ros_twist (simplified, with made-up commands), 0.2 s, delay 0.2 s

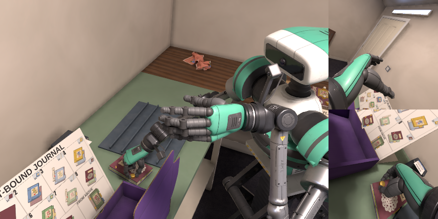R 516 -187 40, 0 0 -100, 100 -5 0, 4, tips 14 33 124, 15 62 125, 7 44 63, -10 41 57, -22 41 51. L 499 179 610, 73 -67 -11, -68 -70 -22, 96, tips 15 12 123, 21 -106 124, 4 -106 125, -13 -107 122, -28 -104 102. Base. Camera 708 705 979, -27 -79 -56, -96 28 6

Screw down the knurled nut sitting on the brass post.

right_twist: {linear: {x: 0.001, y: -0.002, z: 0.000}, angular: {x: 0.03, y: 0.01, z: -0.04}}
right_gripper: {position: 0.000}
right_thumb: {thumb_x: 0.003, thumb_y: 0.005, thumb_z: -0.003}
right_index: {index_x: 0.000, index_y: 0.000, index_z: 0.000}
right_middle: {middle_x: 0.000, middle_y: 0.000, middle_z: 0.000}
right_ring: {ring_x: 0.002, ring_y: 0.008, ring_z: -0.004}
right_little: {little_x: 0.000, little_y: 0.000, little_z: 0.000}
left_twist: {linear: {x: 0.000, y: 0.000, z: 0.000}, angular: {x: 0.00, y: 0.00, z: 0.00}}
left_gripper: {position: 0.096}
left_thumb: {thumb_x: 0.000, thumb_y: 0.000, thumb_z: 0.000}
left_index: {index_x: 0.000, index_y: 0.000, index_z: 0.000}
left_middle: {middle_x: 0.000, middle_y: 0.000, middle_z: 0.000}
left_ring: {ring_x: 0.000, ring_y: 0.000, ring_z: 0.000}
left_little: {little_x: 0.000, little_y: 0.000, little_z: 0.000}
cmd_vel: {linear: {x: 0.000, y: 0.000}, angular: {z: 0.00}}
